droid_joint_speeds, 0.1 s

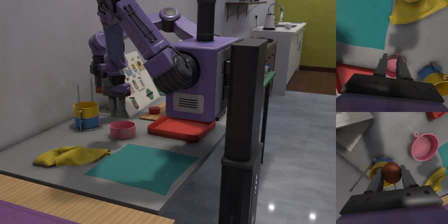R joints 119 19 57 85 -34 -86 16, 539 -76 174, -1 1 -100, -87 49 1, 47. L joints 146 9 38 123 -29 -49 -14, 373 71 132, 0 0 -100, 100 -1 0, 27. Torso joints 732. Base. Camera -354 1262 577, 38 -88 -30, -92 -40 1

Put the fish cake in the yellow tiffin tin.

[-0.30, -0.40, 0.10, -0.83, 0.14, -0.24, -0.20, 0.51, -0.01, -0.01, -0.01, 0.00, -0.02, 0.03, 0.00, 0.72, 0.008, 0.000, 0.000, 0.00]
